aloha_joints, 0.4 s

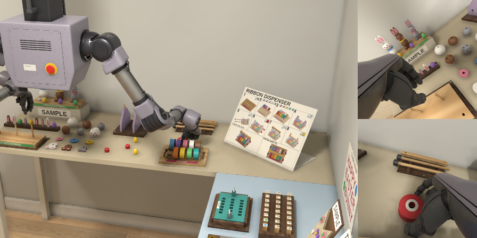R joints -2 32 79 51 -40 4, 457 -452 817, 6 35 -93, 97 -23 -2, 42, tips 15 7 125, 24 85 126, 5 44 74, -11 40 66, -27 38 59. L joints -33 25 138 9 -67 20, 313 323 975, 0 0 -100, -100 0 0, 20, tips 15 -30 125, 22 -65 126, 5 -64 125, -11 -40 67, -27 -37 59. Torso joints 577. Base. Camera -1583 -865 1849, 90 19 -40, 21 -98 0
[-0.575, 0.435, 2.411, 0.157, -1.165, 0.349, 0.21, 0.015, -0.030, 0.125, 0.022, -0.065, 0.126, 0.005, -0.064, 0.125, -0.011, -0.040, 0.067, -0.027, -0.037, 0.059, -0.042, 0.553, 1.370, 0.894, -0.705, 0.078, 0.44, 0.015, 0.007, 0.125, 0.024, 0.085, 0.126, 0.005, 0.044, 0.074, -0.011, 0.040, 0.066, -0.027, 0.038, 0.059, 0.577, 0.000, 0.000, 0.000]

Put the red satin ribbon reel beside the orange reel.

[-0.575, 0.435, 2.411, 0.158, -1.164, 0.349, 0.21, 0.015, -0.029, 0.125, 0.022, -0.064, 0.126, 0.005, -0.064, 0.125, -0.011, -0.041, 0.066, -0.027, -0.037, 0.059, -0.042, 0.553, 1.369, 0.891, -0.704, 0.078, 0.35, 0.015, 0.014, 0.125, 0.023, 0.076, 0.126, 0.005, 0.044, 0.074, -0.012, 0.040, 0.065, -0.027, 0.038, 0.059, 0.577, 0.000, 0.000, 0.000]
